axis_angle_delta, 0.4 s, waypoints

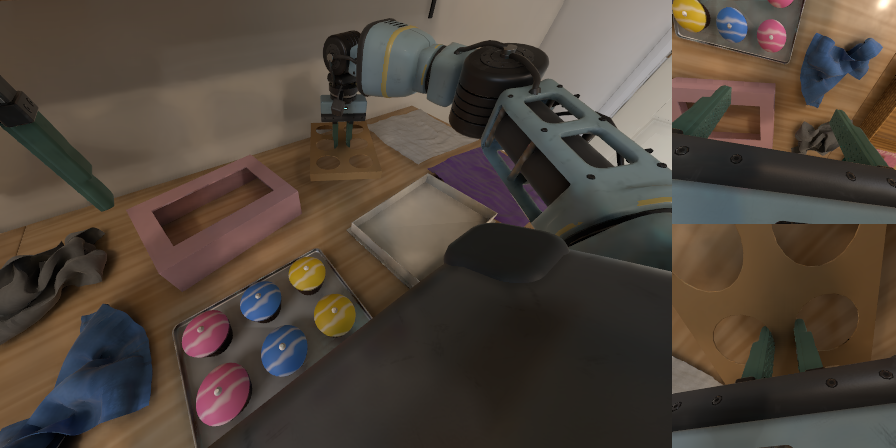R 661 -391 58, 1 1 -100, 52 85 1, 22. L 421 99 271, 0 0 -100, 0 100 0, 110. Base. Head -35 50. Camera 193 -44 397, 53 -37 -77, -57 -82 0

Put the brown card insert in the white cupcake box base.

right position: -4.4 -0.1 1.8; rotation: 0.02 0.02 -1.00 7.4; gripper: 2.0
left position: 0.0 0.0 0.0
